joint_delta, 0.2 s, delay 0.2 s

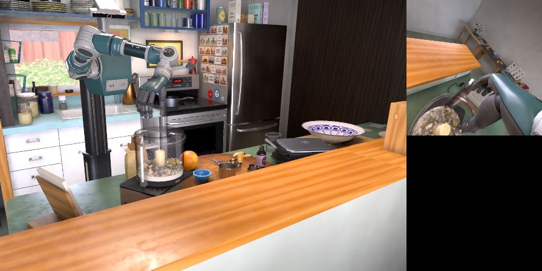R joints 114 24 -125 65 80 -94 113, 684 -258 378, 3 -11 -99, 20 -97 11, 73, tips 10 -2 125, 23 84 125, 5 87 126, -11 86 122, -27 83 109. Torso joints 916. Base. Camera 1497 -1022 612, -59 76 -27, 79 62 1

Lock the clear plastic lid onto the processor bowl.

R488486506460526446543484t509525502i498484499m499490498r500494499l500500500
